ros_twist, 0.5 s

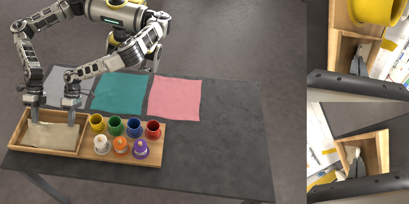R 618 -164 42, 69 17 -70, -68 -17 -71, 2. L 576 -2 41, 69 16 -71, 69 17 71, 2. Base. Camera 952 533 1003, -53 -20 -82, -36 93 0

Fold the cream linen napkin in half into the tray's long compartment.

right_twist: {linear: {x: -0.022, y: -0.005, z: -0.020}, angular: {x: 0.00, y: 0.00, z: 0.00}}
right_gripper: {position: 0.002}
left_twist: {linear: {x: -0.020, y: -0.004, z: -0.020}, angular: {x: 0.00, y: 0.00, z: 0.00}}
left_gripper: {position: 0.002}
cmd_vel: {linear: {x: 0.000, y: 0.000}, angular: {z: 0.000}}
